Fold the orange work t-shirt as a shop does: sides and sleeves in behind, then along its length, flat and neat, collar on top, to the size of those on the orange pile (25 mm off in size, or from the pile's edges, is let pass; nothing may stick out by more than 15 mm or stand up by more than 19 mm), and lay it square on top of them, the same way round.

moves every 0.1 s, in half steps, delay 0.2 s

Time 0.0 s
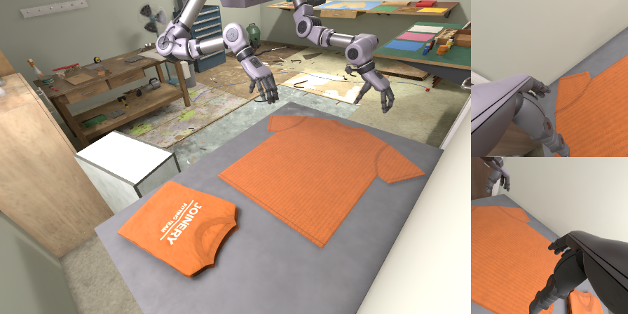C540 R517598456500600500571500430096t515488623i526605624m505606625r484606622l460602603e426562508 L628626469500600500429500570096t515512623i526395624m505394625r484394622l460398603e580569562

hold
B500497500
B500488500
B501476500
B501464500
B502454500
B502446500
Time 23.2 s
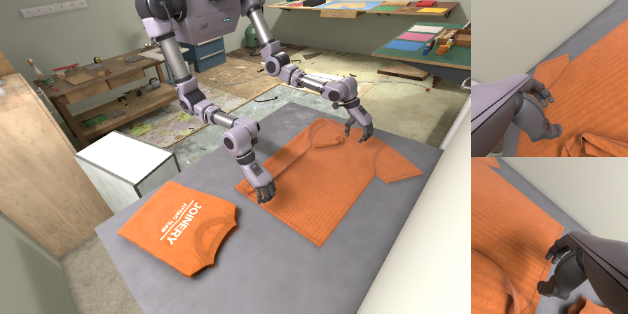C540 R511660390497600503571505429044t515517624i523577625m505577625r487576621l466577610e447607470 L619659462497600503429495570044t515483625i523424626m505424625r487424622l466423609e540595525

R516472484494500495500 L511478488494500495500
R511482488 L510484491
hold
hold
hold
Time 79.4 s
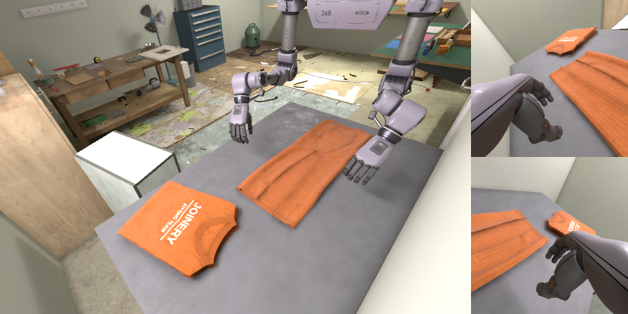C540 R500644452518598495461502408050t515514624i523579625m505579625r486580622l465580609e552609538 L586645393488598517578499563050t515486624i523421625m505421625r486421622l465420609e647609472

R484522444500508500500 L430520463500504500500
R488524443499506498500 L428522466
R488524441499506498500 L426522465499504498500
R490524440500508500500 L425524469499504498500
R492524440500508500500 L427524468
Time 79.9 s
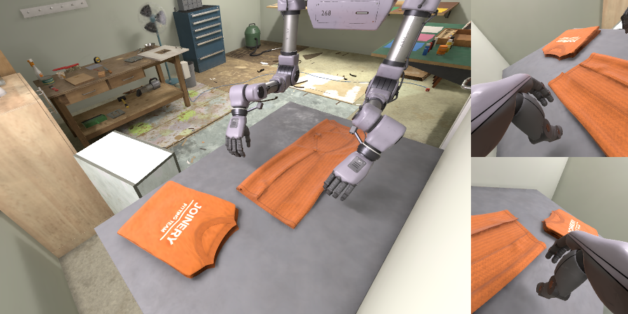C540 R496650437519598494456503410050t515514624i523579625m505579625r486580622l465580609e551608523 L568650383489598519580497560050t515486624i523421625m505421625r486421622l465420609e629607461

R496526440500506500500 L428524472500504500500
R494526441500506500500 L429522474
R497524442500506500500 L430522478498502501500
R498524446500506500500 L433522481498502501500
R500524448500506500500 L436522484500504500500
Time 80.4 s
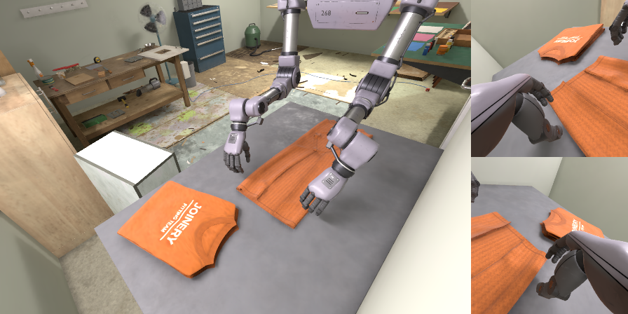C540 R494657420519598493450504414050t515514624i523579625m505579625r486580622l465580609e549605505 L547657375491598519582496557050t515486624i523421625m505421625r486421622l465420609e611598447

R501520451500506500500 L443520484
R503520455500504500500 L446520488500502500500
R504518461500504500500 L454518494
R503510476 L472510498
L492504500
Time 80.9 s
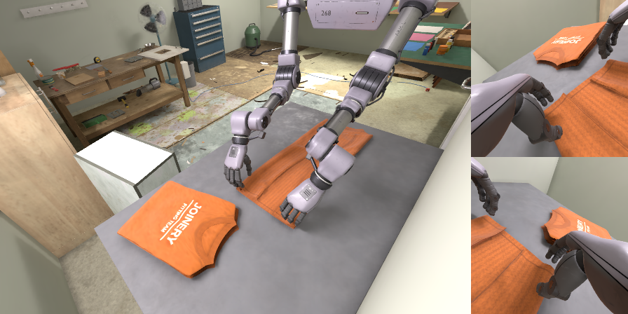C540 R495663407519598493446504416050t515514624i523579625m505579625r486580622l465580609e546600494 L532663371491598520584496555050t515486624i523421625m505421625r486421622l465420609e600586435

hold
hold
hold
hold
R498500501
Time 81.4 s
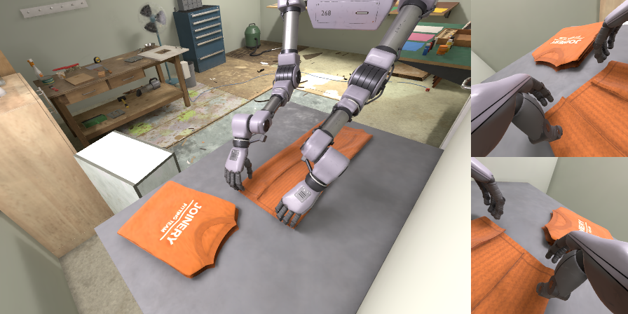C540 R495663406519598492445504416050t515514624i523579625m505579625r486580622l465580609e546599493 L531663371491598520584496555050t515486624i523421625m505421625r486421622l465420609e599585434

R497500499
hold
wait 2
R500506500 L500506500
R500514500 L501512497
R501518502 L501518497
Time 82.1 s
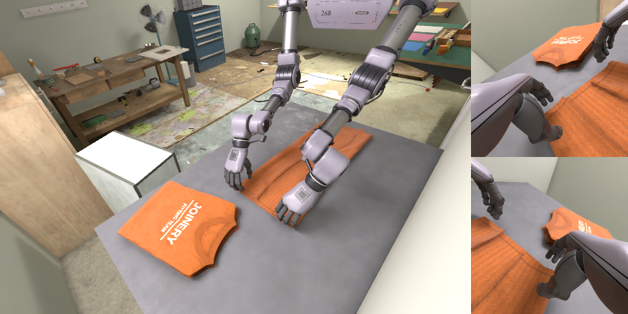C540 R495663406519598492445504416050t515514624i523579625m505579625r486580622l465580609e546599493 L531663371491598520584496555050t515486624i523421625m505421625r486421622l465420609e599585434

R501520502 L501522497
R500522500 L499524498
R500522500 L501522496
R500520500 L501516497
R500516500 L504510499e480448462
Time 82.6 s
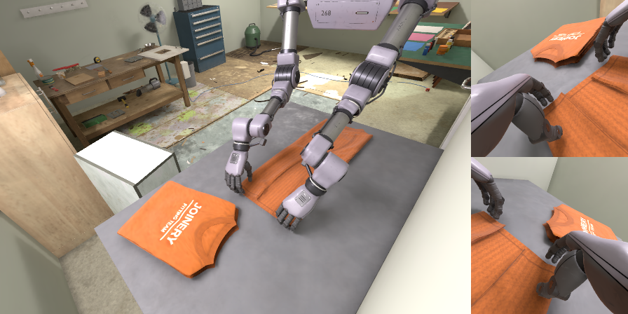C540 R495668406519598493445504416050t515514624i523579625m505579625r486580622l465580609e545599493 L531668371491598520584496555050t515486624i523421625m505421625r486421622l465420609e598581429

Le482454468
hold
hold
hold
R503504503t500503500i500499500m500499500r500498500l500498500 L501502502t500497500i500501500m500501500r500502500l500502500e511530522
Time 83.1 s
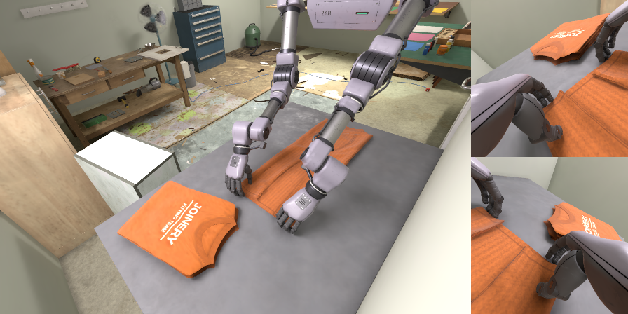C540 R495671406519598492445504416050t515514624i523579625m505579625r486579622l465580609e544599492 L531671370491598520584496555050t515486624i523421625m505421625r486421622l465420609e594571422

R504504505t500506500i500495500m500495500r500495500l501495500 L503500503t500494500i500505500m500504500r500505500l501505500
R505504509l501495500 L509502508r500506500l501505500
R507504508t500505500i500495500m500495500r500495500l501495500 L508500506t500496500i500504500m500505500r501506500l501505500
Rt500504500i500496500m500496500r500495500l501495500 L505500503t500497500i500504500m500504500r501506500l501505500
R506502505t500504500i500496500m500496500r500495500l501495500 L505502503t500497500i500504500m500504500r501506500l501505500
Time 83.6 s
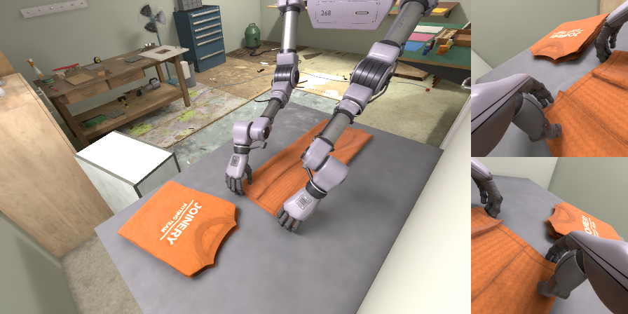C540 R495671407519598492445504416042t515518624i523576625m505576625r487576622l466575609e545599493 L532671371491598520584496555042t515481624i523425625m505424625r487425622l466424609e597579428

R504502507t500504500i500496500m500496500r500495500l501495500 L505500503t500497500i500504500m500504500r501506500l501505500
R504502507t500504500i500496500m500496500r500495500l501495500 L506500505t500497500i500504500m500504500r501506499l501505500
R504502507t500504500i500496500m500496500r500495500l501495500 L506502505t500496500i500504500m500504500r501506499l501505500
R506502505t500505500i500496500m500496500r500495500l501495500 L505500503i500504500m500504500r501506500l501505500
R504502505t500505500i500496500m500496500r500495500l501495500 L505500503t500496500i500504500m500504500l501505500
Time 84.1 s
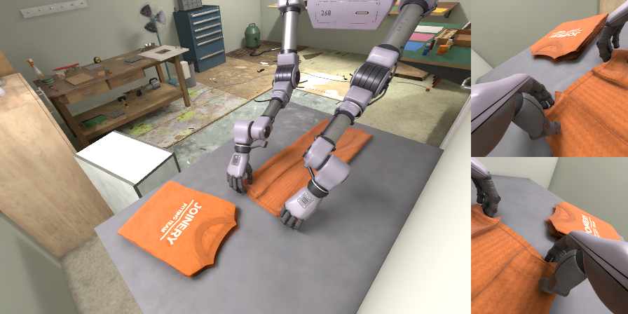C540 R496671408519598492445504416030t515524625i522569625m505569625r487568622l468567609e546600494 L533670372491598520584496555031t515476624i522431625m505430625r488435622l468433609e600584431

R504502505t500505500i500495500m500496500r500495500l501495500 L506502505t500496500i500504500m500505500r500505500l501505500
R504502505t500505500i500495500m500496500r500495500l501495500 Lt500496500i500504500m500505500r501506500l501505500
R504502505t499505500i500495500m500496500r500495500l501495500 L506500505t500496500i500504500m500505500r501506500l501505500
R504502505t499505500i500495500m500496501r500495500l501495500 L506500505t500495500i500504500m500505500r500506500l501505500
R504502505t500506500i500495500m500496500r500495500l501495500 L506502505t500495500i500504500m500505500r501506500l501505500
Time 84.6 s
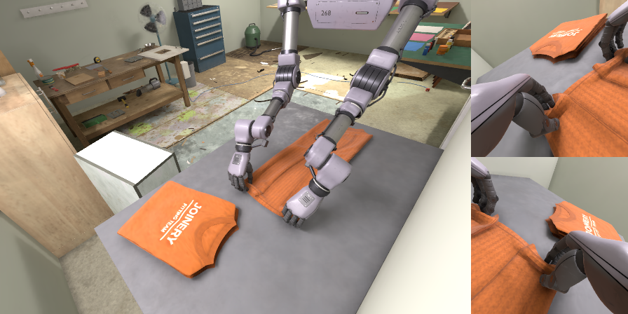C540 R497671409519598493445504416017t515531625i522562625m505563625r488561622l469559609e547601496 L534670372491598520584496555020t515471624i522437625m505437625r488444622l469441609e601586433

R504502505t500506500i499495500m500495500r500495500l501495500 L505500503t500495500i500505500m500505500r501506499l501505500
R504504505t500507500i499494500m500494500r500495500l501495500 Lt499495500i500505500m500505500r500505499l501505500
R504504505t500508499i499493500r500494500l501495500 L505502503t499494500i500505500m500506500l501505500
Ri499492499m500494500r501494500l501496500 Lt500494500i499506500m500506500l501504500
Rt500504499i499490498m500493499r501494499 Lt500493499i499506499m500506499
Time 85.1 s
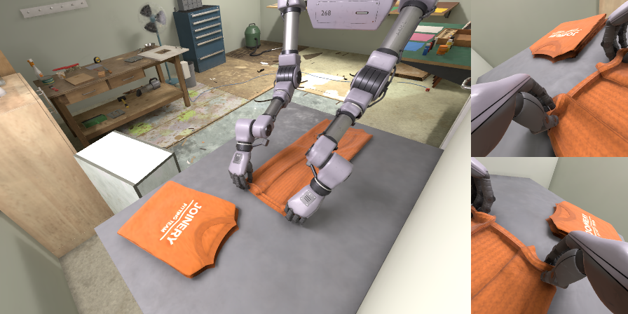C540 R498671410519598492445504416007t515535626i521557627m505558626r489554622l471551609e548601497 L535670373491598520584496555008t515466625i521443626m505444626r489451622l471448610e602588435

Ri500495498m500493499 Lt500496499i499507499m500507499
Rm500492499 Lt500494499m500503499
Rt500516495i499492497m500496498 Lt502476492i499512495m500507496
Rt503535486i499483493m500492495 Lt505459481i498521490m500512493
Rt506549474i498475487m500488492 Lt507449469i498527485m500516491
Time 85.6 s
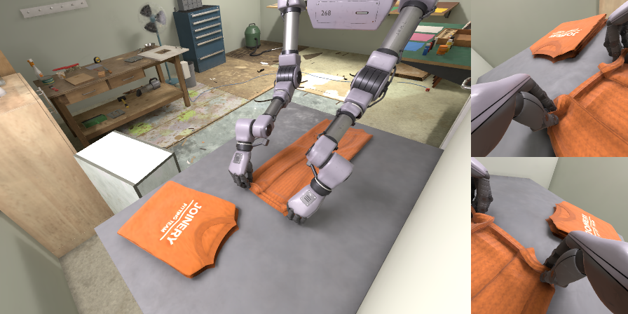C540 R498671410519598492445504416004t515533626i521552626m505552627r489548622l472548609e548601497 L536670373491598520584496555004t515466626i521447626m505447627r489452622l472452610e602588435

Rt508553469i498472485m500486492
hold
R501504502 Lm500517491
Li498529485
hold
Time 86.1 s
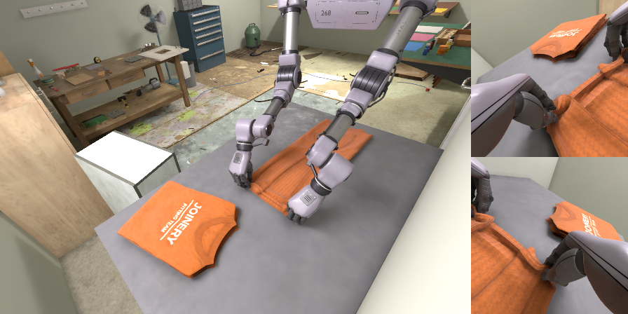C540 R498671410519598492445504416001t515537626i521553626m505553626r489548622l472548609e548601497 L536670373491598520584496555001t515463625i521447626m505446627r489452622l472452610e602588435

R501498504497500497500 L503496503
R504488507495500491500 L506486505505500503500
R506480511493500490500m500484491 L509478508506500505500t508451470m500518491
R507472508493500492500 L509472508506502505500
R509470510493500492500 L510470512506502505500
R510468512493500492500 L511468509506500505500m500518490
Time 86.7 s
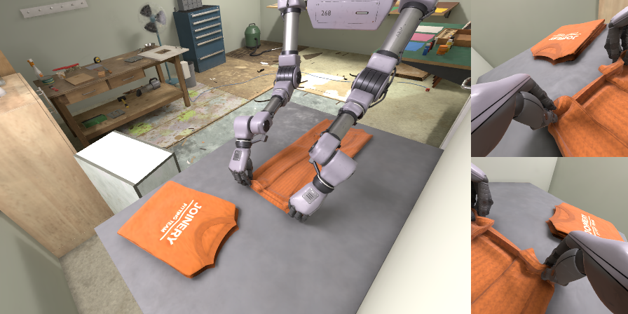C540 R499667412525596488446504416001t515537626i521553626m505553627r489548622l472548609e549603500 L537666375489597523584497554001t515462625i521446627m505446627r489452622l472452610e605591438

R511466513493500492500 L514466510506500505500
R513464515493498492500 L515466514508500504500
R515464514495498491500 L516464516508500504500
R514464517495500491500 L515462514506500505500
R516462518493500492500 L517462515505502503500
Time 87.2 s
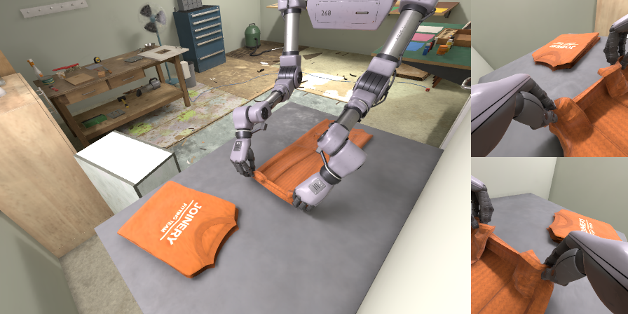C540 R502659415532593483446503416001t515537626i521553626m505553627r489548622l472548609e551604505 L540658378486595527584497554001t515462625i521446627m505446627r489452622l472452610e609595443

R517460520493500492500 L518462517505502503500
R517460520495500491500 L519460519506500505500
R519460519495500491500 L521458519506500505500
R519458519493498492500 L521458519506502505500
R521458521493498492500 L521458519506502505500
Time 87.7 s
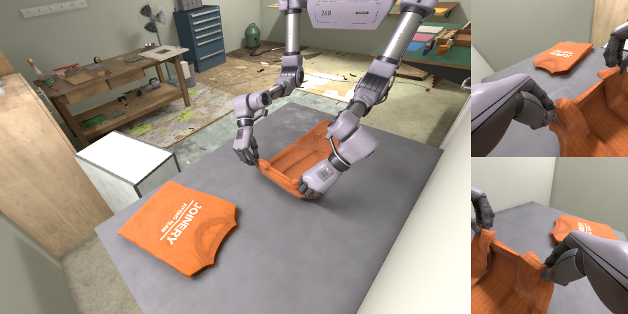C540 R507647420539589478446503416001t515537626i521553626m505553627r489548622l472548609e555606512 L545646383482593532584498554001t515462625i521446627m505446627r489452622l472452610e614600450

R519458521495500491500 L521458521508502504500
R521460521495500491500 L521460521
R519458519493498492500 L521460519505500503500
R520458523495498491500 L521458521506500505500
R522460523496500493500 L521458521506502505500
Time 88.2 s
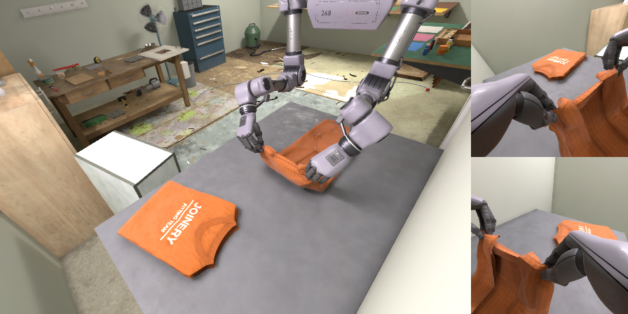C540 R513636426546585473447502415001t515537626i521553626m505553627r489548622l472548609e558607518 L551635388479591536585499553001t515462625i521446627m505446627r489452622l472452610e617602454

R523460520496500493500 L523458520505502503500
R521460521494498494500 L521460521505500503500
R519460521496498493500 L521462521505500503500
R519464521496500493500 L521464521505502503500
R520464517496500493500 L521464519505502503500
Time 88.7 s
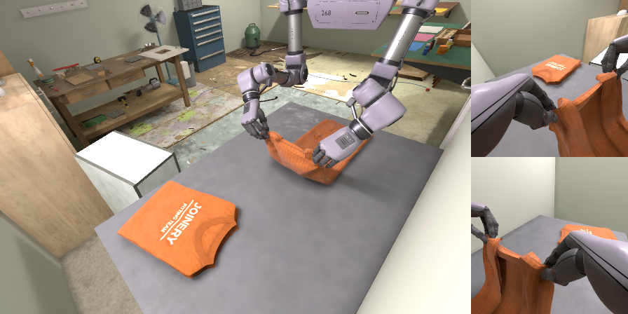C540 R519625432551581470448501415001t515537626i521553626m505553627r489548622l472548609e561608522 L556624394476589540585499553001t515462625i521446627m505446627r489452622l472452610e621604457

R519466519496498493500 L519464519505502503500
R517466520496498493500 L519466519505500503500
R516468518 L518468517
R517470515 L517470515
R517472514 L515472514500502500500
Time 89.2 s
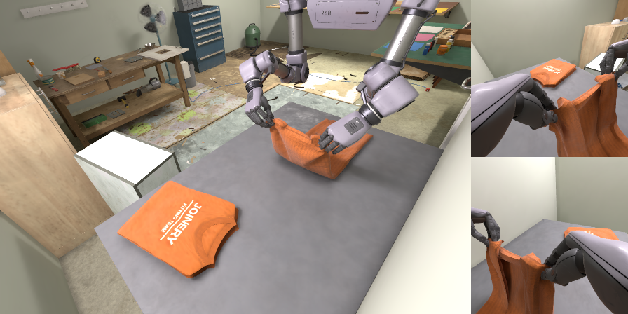C540 R523616436555577468448501415001t515537626i521553626m505553627r489548622l472548609e563608526 L561615399474587543585499553001t515462625i521446627m505446627r489452622l472452610e624605458

R514474512 L512474513
R509482510 L509484510
hold
hold
hold
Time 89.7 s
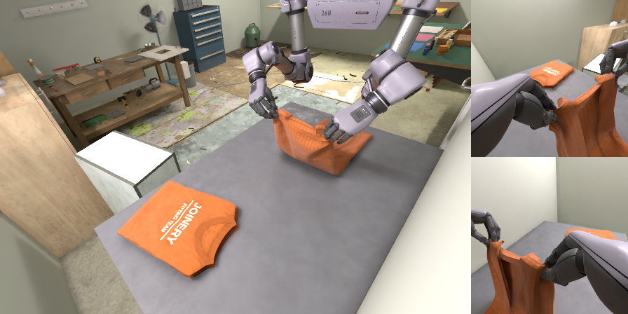C540 R527610439555577468448501415001t515537626i521553626m505553627r489548622l472548609e568607525 L564609402475587543585499552001t515462625i521446627m505446627r489452622l472452610e624605460

R500500500498500501500
hold
hold
L500498500
hold
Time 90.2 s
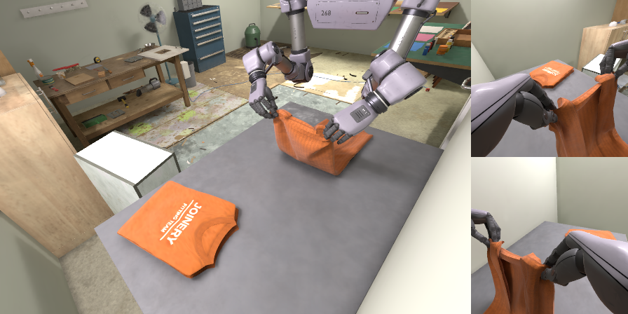C540 R527610439555577467448501414001t515537626i521553626m505553627r489548622l472548609e568607525 L564610402475587543585499552001t515462625i521446627m505446627r489452622l472452610e625605459

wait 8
R499500498 L497500499
R497500497 B499500500
R496500495 L497500497 B498500500
R494500495 L494500495 B496501500
R494500494 L494500494 B495501500
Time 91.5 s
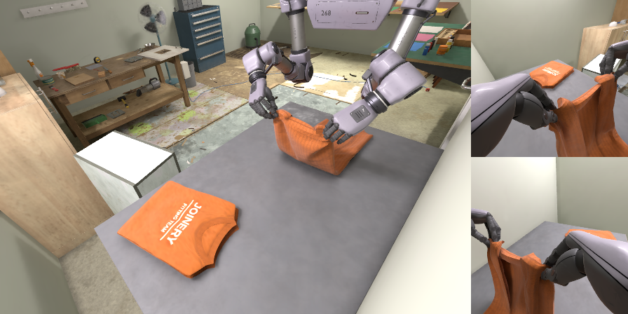C540 R526610439555577467448500414001t515537626i521553626m505553627r489548622l472548609e567607525 L564609402475587543585499552001t515462625i521446627m505446627r489452622l472452610e624605459

R492498494 L493500492 B495501500
R491500492 L491500490 B494501501
R488500489 L488500489 B493501501
R488500489 L488500489 B492502500
R486500490 L486500490 B491502500
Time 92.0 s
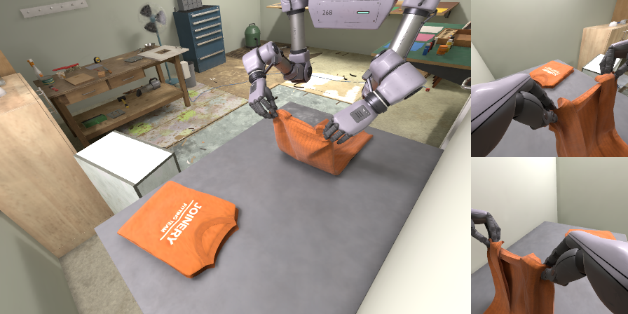C540 R526610439555577467448500414001t515537626i521553626m505553627r489548622l472548609e566608526 L564609402474587543585499552001t515462625i521446627m505446627r489452622l472452610e625604460

R485500486 L485498486 B490502500
R485500486 L485500486 B490502501
R484500484 L483500485 B489502501
R482498483 L481500481 B488502501
R482500483 L482500483 B487503500
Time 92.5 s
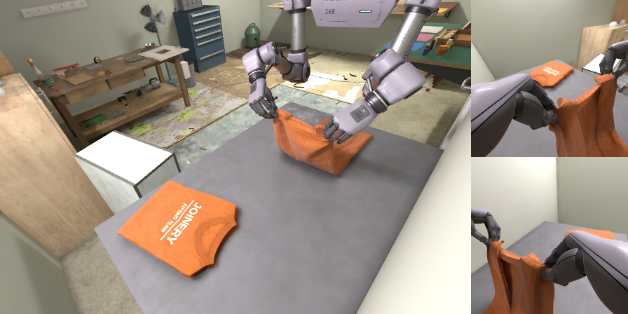C540 R526610439555577467448501414001t515537626i521553626m505553627r489548622l472548609e564608528 L564609402475587543585499552001t515462625i521446627m505446627r489452622l472452610e626603460

R479500481 L479500481 B487503500
R479500479 L479498479 B486503500
R477498480 L476500478 B485503501
R478500482 L477500480501502502500 B485503501
R479500479 L479500479 B485503501
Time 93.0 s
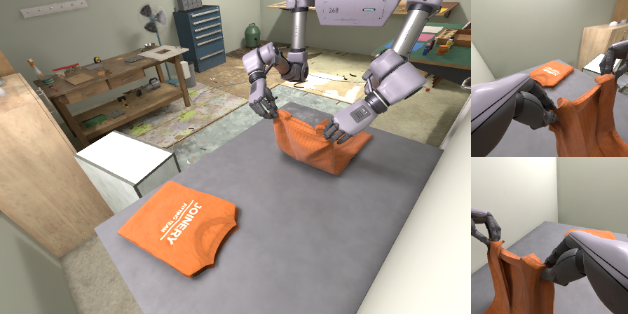C540 R526610439555577467449500414001t515537626i521553626m505553627r489548622l472548609e562608530 L564609402475587543585499552001t515462625i521446627m505446627r489452622l472452610e627600460

R476500476 L476500476498500501500 B484503501
R476500476 L476500476 B484503501
R476500478 L476500478 B483503500
R476498476 L475498474 B483503500
R474500477500502500500 L473500475 B483503501
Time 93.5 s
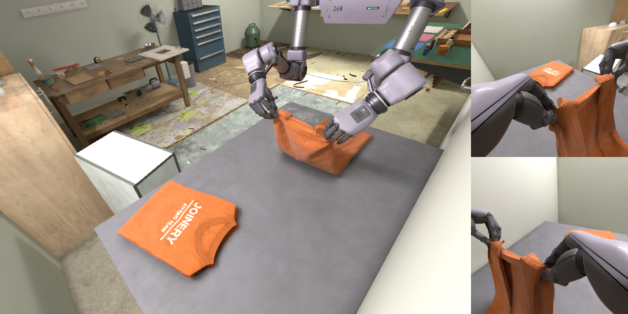C540 R527610439555577468449501414001t515537626i521553626m505553627r489548622l472548609e561606531 L564610402474587543586500552001t515462625i521446627m505446627r489452622l472452610e630597461

R474500477 L474500477 B483504501
R473498475 L473500475500500500500 B482504501
R475500474 L475500474 B482504501
R474500477 L474500477 B483503501
R474500477 L474498477 B483503500
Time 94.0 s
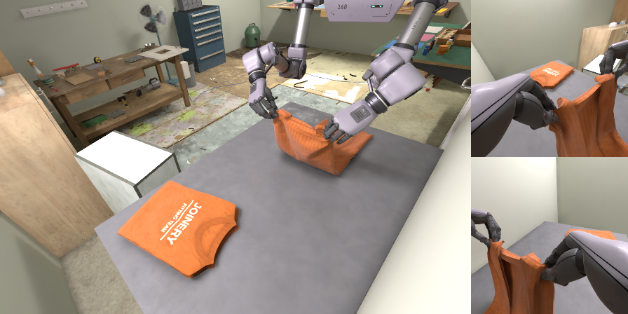C540 R527610439555577468449501414001t515537626i521553626m505553627r489548622l472548609e561604533 L564610402474587543586500552001t515462625i521446627m505446627r489452622l472452610e633592461

R471500475 L473498475 B483503500
R474500477 L473500475 B483503501
R476500476 L476500476 B483504501
R476498476 L476498476 B483504501
R478500477 L478500477 B484503500
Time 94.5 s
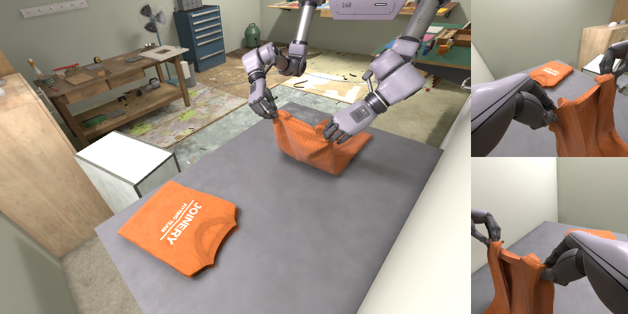C540 R526610439555577468449501414001t515537626i521553626m505553627r489548622l472548609e561601534 L564609402474587543585500552001t515462625i521446627m505446627r489452622l472452610e635586462

R476498478 L476500476 B484503501
R475498481 L474500479 B485503501
R479500479 L479500479 B485503501
R479500479 L479500481 B486503500
R479500481 L479500481500502500500 B487503500
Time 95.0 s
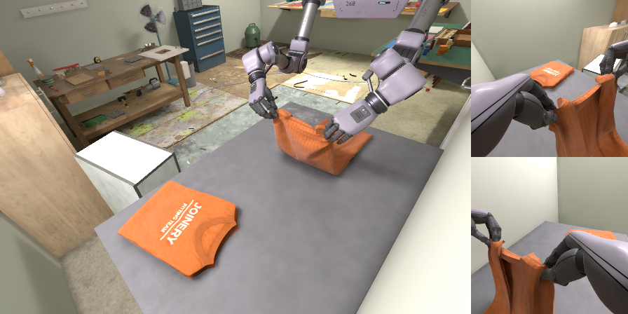C540 R527610439555577468449501414001t515537626i521553626m505553627r489548622l472548609e562598535 L564609402474587543585500552001t515462625i521446627m505446627r489452622l472452610e637581462

R482500483500502500500 L481498481 B488502500
R482498483 L481496481 B488502501
R483500485 L483500485 B488502501
R485500486 L485502486 B489502501
R485498486 L485500486 B490502500
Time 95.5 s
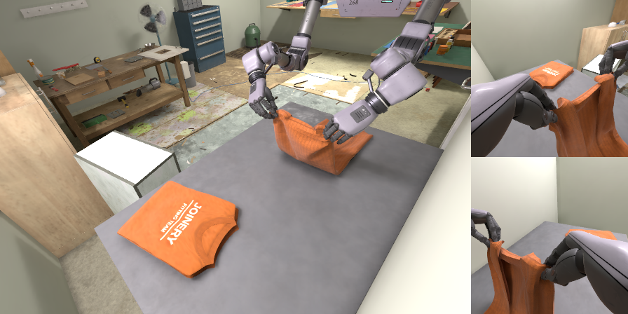C540 R526610439555577467448501414001t515537626i521553626m505553627r489548622l472548609e563595536 L564609402474587543586500552001t515462625i521446627m505446627r489452622l472452610e639573462

R485498486 L485498486 B491502500
R488500489 L488500489 B492502500
R491502490 L490500488 B493501500
R491500490 L491498490 B493501500
R489498493 L491498492 B494501501
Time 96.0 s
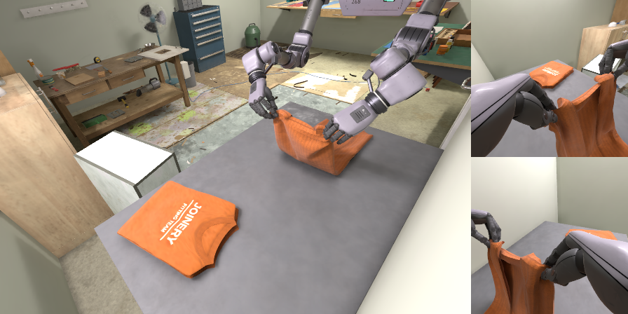C540 R527610439555577468448501414001t515537626i521553626m505553627r489548622l472548609e564592536 L564610402474587543586499552001t515462625i521446627m505446627r489452622l472452610e641566461

R492500496 L494500494 B495501501
R494500495 L494500494 B497501500
B498501500
R497498497 L497500499
R499500498
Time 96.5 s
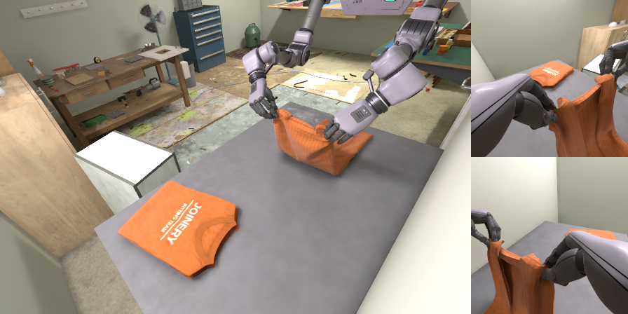C540 R527610439555577468449501414001t515537626i521553626m505553627r489548622l472548609e564590536 L564609402474587543586500552001t515462625i521446627m505446627r489452622l472452610e641560460

hold
hold
hold
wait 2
B496501500
B487503500
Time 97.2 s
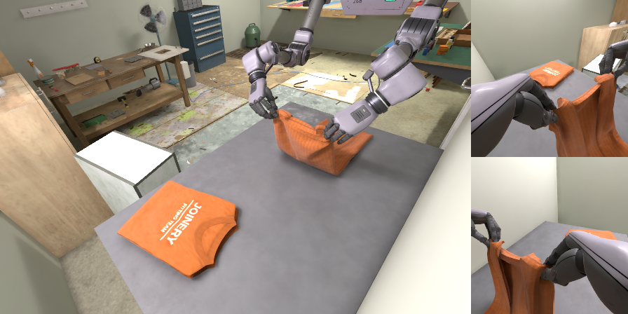C540 R527610439555577468449501414001t515537626i521553626m505553627r489548622l472548609e564590536 L564609402474587543585500552001t515462625i521446627m505446627r489452622l472452610e641560460

B474506500
B460508500
B450510500
B442512500
B439514500
